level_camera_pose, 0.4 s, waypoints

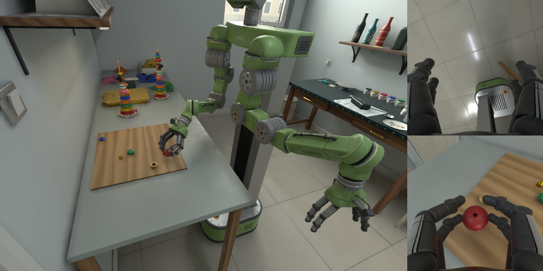R -151 578 725, -45 57 -68, -84 0 55, 26, tips 18 -23 145, 18 20 145, -18 30 147, -18 -30 147. L 434 540 345, 9 98 -17, -100 9 1, 126, tips 18 74 147, 18 -74 147, -18 -74 147, -18 74 147. Base. Camera 664, 2 56 83, 100 -4 0
R462644431455557432416500555026t500500500i500500500m500500500r500500500 L609635336509598483400509501126t500500500i500500500m500500500r500500500 B500500500

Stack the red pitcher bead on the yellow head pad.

R442623452433557452441499581026m500491498r500508498
